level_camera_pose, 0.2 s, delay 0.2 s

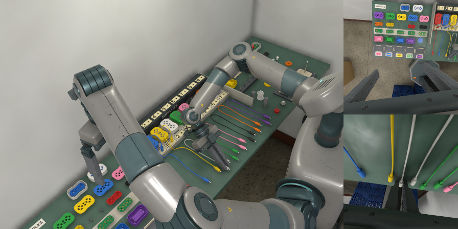R 144 1246 938, 53 72 -45, 65 0 76, 11. L -197 743 589, 0 100 0, 48 0 88, 128. Base. Camera 1264, -5 70 71, 100 7 0
R536812484553572455565500576011 L451686397500600500548500588128 B500500500

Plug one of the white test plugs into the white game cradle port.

R530800491532591473565500576000
